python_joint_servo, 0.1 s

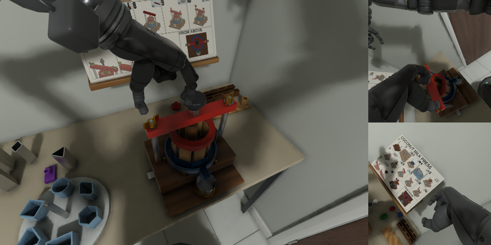R joints 117 47 -65 58 100 -84 -18, 590 -329 504, 21 15 -97, 79 56 26, 22, tips 14 21 124, 15 73 126, 6 43 74, -10 40 66, -21 39 59. L joints 121 28 -84 109 114 -62 7, 355 -42 363, 1 0 -100, -20 98 0, 66, tips 15 -6 125, 24 -87 126, 6 -88 125, -10 -40 66, -22 -39 59. Torso joints 249. Base. Head -13 43. Camera 112 -19 576, 65 -16 -74, -22 -98 2
right.servo_j([2.040, 0.822, -1.142, 1.015, 1.741, -1.458, -0.309])
right.gripper.move(0.022)
right.move_thumb(0.014, 0.021, 0.124)
right.move_index(0.015, 0.073, 0.126)
right.move_middle(0.006, 0.043, 0.074)
right.move_ring(-0.010, 0.040, 0.066)
right.move_little(-0.021, 0.039, 0.059)
left.servo_j([2.117, 0.486, -1.467, 1.902, 1.982, -1.083, 0.124])
left.gripper.move(0.066)
left.move_thumb(0.015, -0.006, 0.125)
left.move_index(0.024, -0.087, 0.126)
left.move_middle(0.006, -0.088, 0.125)
left.move_ring(-0.010, -0.040, 0.066)
left.move_little(-0.022, -0.039, 0.059)
torso.move(0.249)
base.move(0.000, 0.000, 0.000)
head.move(-0.220, 0.758)

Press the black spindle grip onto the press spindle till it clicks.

right.servo_j([2.039, 0.822, -1.142, 1.012, 1.741, -1.458, -0.312])
left.servo_j([2.130, 0.538, -1.444, 1.963, 2.006, -1.104, 0.144])
left.move_middle(0.006, -0.088, 0.126)
